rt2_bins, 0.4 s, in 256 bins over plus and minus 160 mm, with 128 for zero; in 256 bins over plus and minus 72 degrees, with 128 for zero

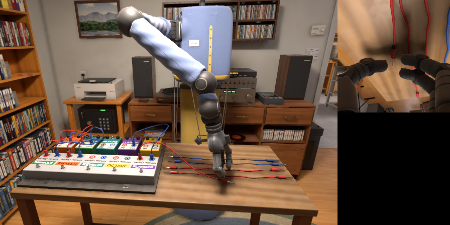R 832 83 50, 6 27 -96, -95 30 2, 22, tips 0 -23 159, 15 22 160, -15 22 160. Base. Camera 1542 -36 537, -94 -13 -33, -13 99 -1

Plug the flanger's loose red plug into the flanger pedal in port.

0 128 129 120 126 127 133 217 128 128 128 128 128 128 128 128 128 128 128 128
